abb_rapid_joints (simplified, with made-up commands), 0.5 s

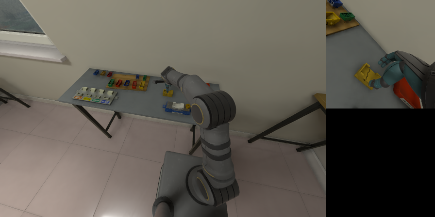R joints -29 30 1 85 -32 37 52, 561 240 57, 0 -1 -100, 100 -1 0, 51, tips 13 8 105, 20 71 105, 5 71 105. Torso joints 386. Base. Camera 12 173 576, 58 11 -81, 19 -98 0
MoveAbsJ [-29.1,30.0,1.2,84.7,-32.4,36.7,51.8], v10, fine, tool0;
g_MoveTo 50.8;
Set_thumb [12.9,7.5,104.7];
Set_index [19.8,71.0,105.5];
Set_middle [5.3,70.9,104.7];
Set_torso [386.5];
Set_base [0.0,0.0,0.0];

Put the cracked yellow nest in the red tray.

MoveAbsJ [-31.1,32.7,-1.3,87.8,-35.1,31.4,56.5], v80, fine, tool0;
g_MoveTo 51.1;
Set_thumb [12.9,7.2,104.7];
Set_index [19.9,70.8,105.5];
Set_middle [5.4,70.9,105.2];
